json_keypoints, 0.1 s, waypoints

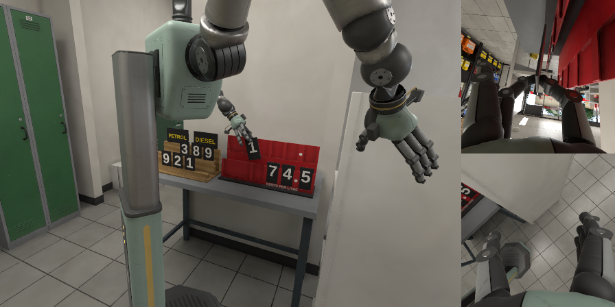R 355 -563 382, 58 8 -81, 0 -100 -10, 126, tips 0 -75 145, 23 74 147, 0 74 147, -23 74 147. L 484 179 253, 34 -64 -69, 85 53 -8, 0, tips 0 8 144, 23 -84 143, 0 -7 146, -23 -78 145. Base. Camera -239 -831 529, 49 82 -28, 86 -50 4
{"right": {"points": [285.5, -572.3, 479.3, 355.2, -490.1, 389.2, 355.0, -635.5, 374.9], "thumb": [0.0, -75.3, 145.1], "index": [23.0, 73.6, 146.7], "middle": [0.0, 73.6, 146.7], "ring": [-23.0, 73.6, 146.7]}, "left": {"points": [443.3, 255.3, 336.2, 492.0, 183.9, 252.3, 475.1, 173.4, 253.8], "thumb": [0.0, 8.2, 144.1], "index": [23.0, -84.0, 143.1], "middle": [0.0, -6.7, 146.0], "ring": [-23.0, -77.8, 145.1]}, "base": [0.0, 0.0, 0.000]}

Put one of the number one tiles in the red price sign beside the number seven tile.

{"right": {"points": [285.0, -572.3, 479.4, 354.8, -490.1, 389.4, 354.6, -635.5, 375.0]}, "left": {"points": [469.2, 245.9, 323.8, 518.8, 174.2, 240.6, 501.4, 163.5, 242.1], "thumb": [0.0, -13.0, 132.1], "index": [23.0, -88.8, 139.5], "middle": [0.0, 25.4, 123.9], "ring": [-23.0, -78.7, 144.4]}, "base": [0.1, -0.4, 0.000]}
